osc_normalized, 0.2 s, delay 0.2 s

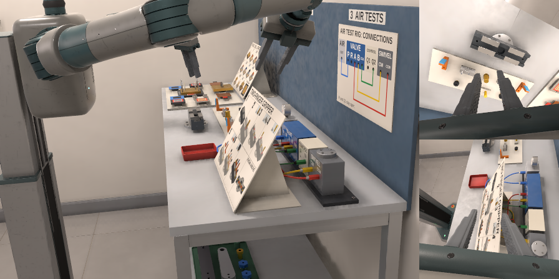R 655 -243 1240, -20 63 -75, 97 0 -26, 50. L 498 494 1108, 20 12 -97, -51 86 0, 34. Base. Camera 362 -1484 1450, 9 95 -31, 99 -11 -6

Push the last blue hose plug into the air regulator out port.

[0.000, -0.003, -0.002, 0.000, -0.007, -0.004, 0.21, 0.000, 0.000, 0.000, 0.000, 0.000, 0.000, 0.47, 0.000, 0.000, 0.000]
